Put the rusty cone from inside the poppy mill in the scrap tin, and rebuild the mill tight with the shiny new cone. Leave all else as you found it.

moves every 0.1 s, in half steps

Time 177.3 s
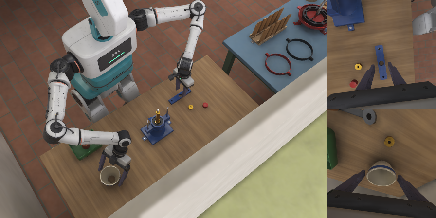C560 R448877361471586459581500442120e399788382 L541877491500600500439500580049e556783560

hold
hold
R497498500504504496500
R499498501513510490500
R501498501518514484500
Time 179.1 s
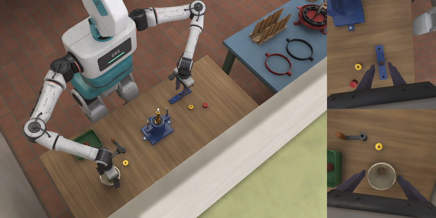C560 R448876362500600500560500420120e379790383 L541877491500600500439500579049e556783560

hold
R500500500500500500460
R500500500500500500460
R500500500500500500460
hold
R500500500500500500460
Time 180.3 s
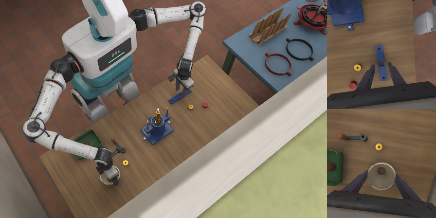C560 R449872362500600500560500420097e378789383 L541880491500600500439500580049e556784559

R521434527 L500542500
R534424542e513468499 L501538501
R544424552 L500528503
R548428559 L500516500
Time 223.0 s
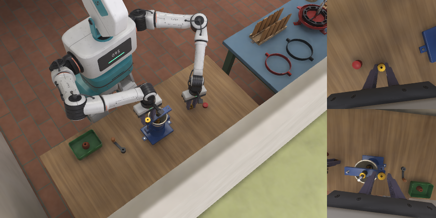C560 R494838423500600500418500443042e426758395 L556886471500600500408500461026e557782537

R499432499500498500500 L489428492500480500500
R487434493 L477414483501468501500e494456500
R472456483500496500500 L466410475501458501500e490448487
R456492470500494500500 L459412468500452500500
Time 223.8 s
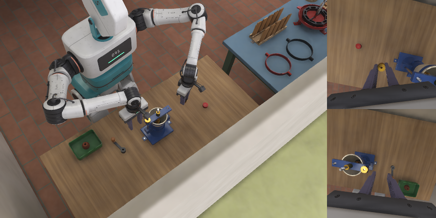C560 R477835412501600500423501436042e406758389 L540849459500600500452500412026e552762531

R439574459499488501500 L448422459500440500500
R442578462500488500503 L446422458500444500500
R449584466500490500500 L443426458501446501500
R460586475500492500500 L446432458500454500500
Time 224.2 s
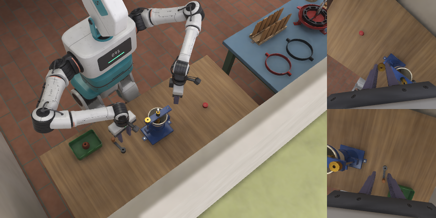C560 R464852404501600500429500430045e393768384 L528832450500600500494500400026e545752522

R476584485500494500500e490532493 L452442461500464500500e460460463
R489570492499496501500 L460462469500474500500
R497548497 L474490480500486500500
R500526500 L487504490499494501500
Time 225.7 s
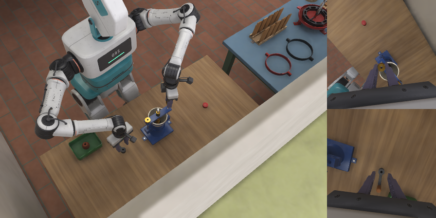C560 R461875401500600500431500427045e395778382 L520831443500600500515500401026e539749514

R500562500 L500544500
R500550500 L500528500
R500534500 L500520500
R500522500 L500516500
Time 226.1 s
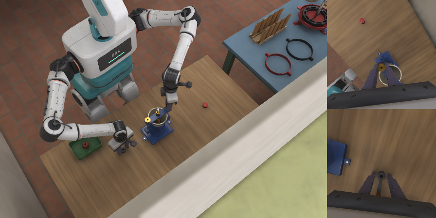C560 R461886401500600500431500427045e398783382 L520838443500600500515500401026e541752513

L500510500
hold
L500512500
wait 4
R501502499
hold
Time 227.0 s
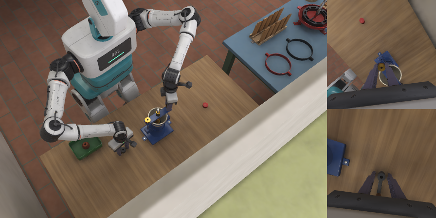C560 R461888401500600500431500427045e398784382 L520838443500600500515500401026e541752513

R501500499
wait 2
L500500500
L499484499
L497460500
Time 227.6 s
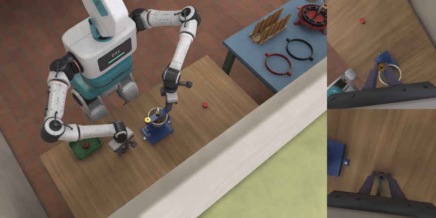C560 R461888401500600500431500427045e398784382 L520836442500600500515500401026e540752513

L496444501
L499452501
L499466499
L500476497
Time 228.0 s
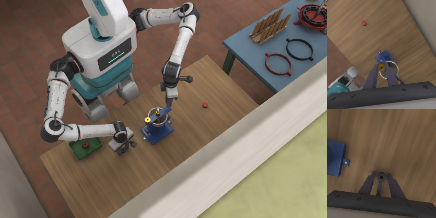C560 R461888401500600500431500427045e398784382 L519826442500600500515500401026e539748515

L500482500
hold
L500498500
hold
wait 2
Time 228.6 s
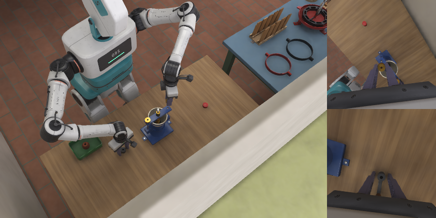C560 R461888401500600500431500427045e398784382 L519825442500600500515500401026e539747515

L500514500
L500532500
L500548500
L500556500
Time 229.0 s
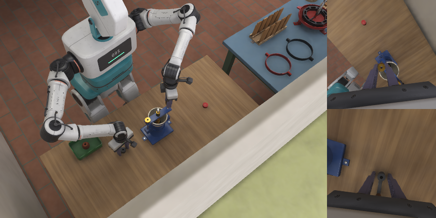C560 R461888401500600500431500427045e398784382 L519831442500600500515500401026e540750514

L500546500
L500530500
L499522501
L500516500
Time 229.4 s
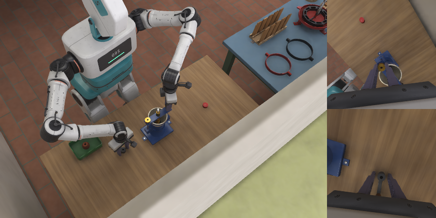C560 R461888401500600500431500427045e398784382 L519839443500600500515500401026e541753512

L500508500
hold
hold
L500506500500548500500e503508497
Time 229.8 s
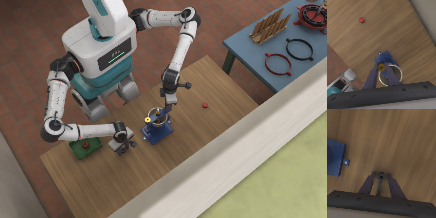C560 R461888401500600500431500427045e398784382 L519839443500600500511500401026e541753512

L500506500500596500500
L500506500500612500500
L500506500500614500500
L500506500500616500500
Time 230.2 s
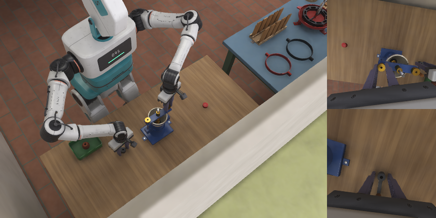C560 R461888401500600500431500427045e398784382 L519839443500600500433500426026e543757512

L500506500500616500500e508520500
Re500494500 L500506500500616500500
L500506500500616500500
L500506500501614501500
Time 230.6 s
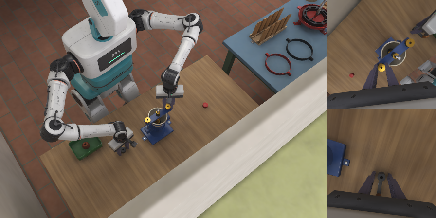C560 R461888401500600500431500427045e399783382 L519839443500600500400500504026e545762513

L500506500501614501500
L500506500500616500500e506516497
L500506500500616500500
L500506500501614501500
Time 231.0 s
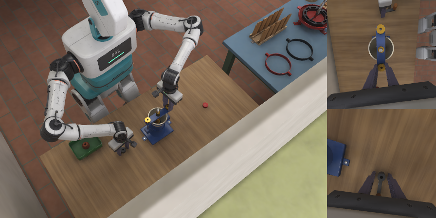C560 R461888401500600500431500427045e399783382 L519839443500600500438500579026e547766512

L500506500501614501500
L500506500500616500500
L500506500500616500500e503514497
L500506500501616501500
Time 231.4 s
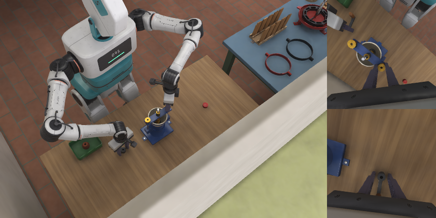C560 R461888401500600500431500427045e399783382 L519840443500600500520500598026e548769512

L500506500501616501500
L500506500500614500500
L500506500500614500500e501510499
L500506500501616501500
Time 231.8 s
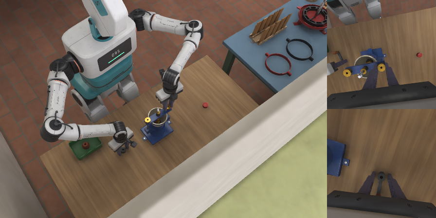C560 R461888401500600500431500427045e399783382 L519840442500600500588500548026e548772512

L500506500501608501513
L500506500500566500500
L500506500500524500500
hold
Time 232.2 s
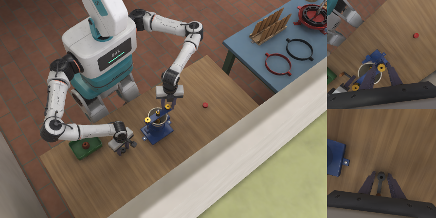C560 R461888401500600500431500427045e399783382 L519840442500600500600500509039e549774512

hold
hold
L500500500500492500500
L500500500500450500500
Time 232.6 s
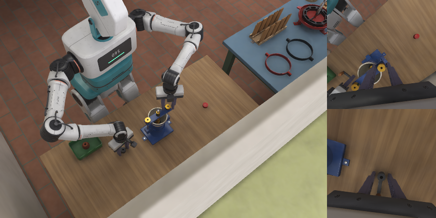C560 R461888401500600500431500427045e399783382 L519840442500600500599500517039e549774512

L500500500500406500500e497486500
L500500500500386500500
L500498500500384500500
L500500500500384500500
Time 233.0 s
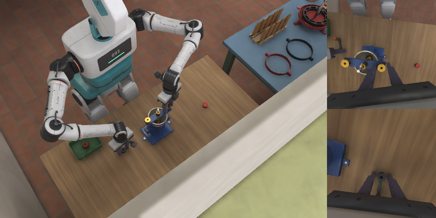C560 R461888401500600500431500427045e399783382 L519840442500600500553500585039e548772512

L500500500500382500500e497484503
L500500500500382500500
L500500500500382500500
L500500500500382500500
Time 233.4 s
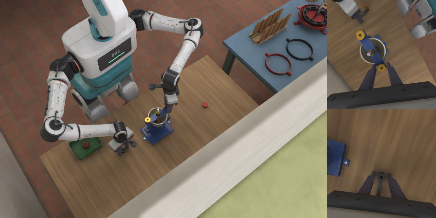C560 R461888401500600500431500427045e399783382 L519840442500600500466500594039e547769512

L500500500500384500500e496480504
L500500500500384500500
L500500500500382500500
L500500500500382500500
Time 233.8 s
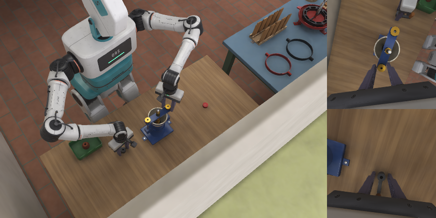C560 R461888401500600500431500427045e399783382 L519840442500600500405500532039e546765512

L500500500500384500500e493478501
L500500500500384500500
L500500500500382500500
L499500499500382500500
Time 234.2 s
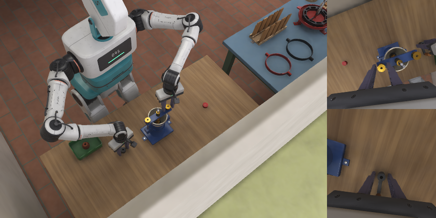C560 R461888401500600500431500427045e399783382 L519840442500600500416500446039e545761512

L500500500501384499500
L500498500500384500500e486472500
L500500500499382499500
L500500500500382500500
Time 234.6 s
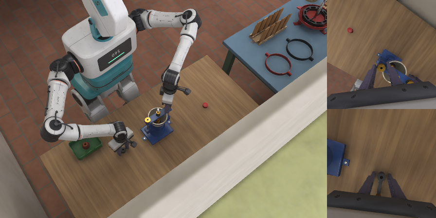C560 R461888401500600500431500427045e399783382 L519840443500600500489500401039e542755512

L500500500500384500500
L500500500501384499500
L500500500500390500461
L500500500500432500500
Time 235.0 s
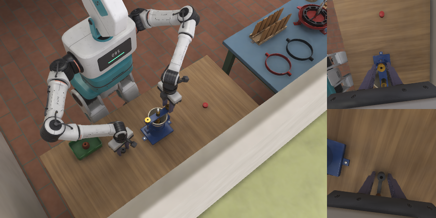C560 R461888401500600500431500427045e399783382 L519840442500600500565499424039e539750512

L500500500500476500500
L500500500
hold
hold
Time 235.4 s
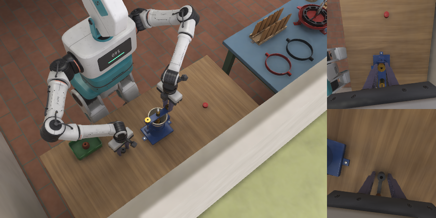C560 R461888401500600500431500427045e399783382 L519840443500600500569500427026e538749512

L500500500500510500500
L500500500500550500500
L500500500500594500500
L500500500500614500500e516522501
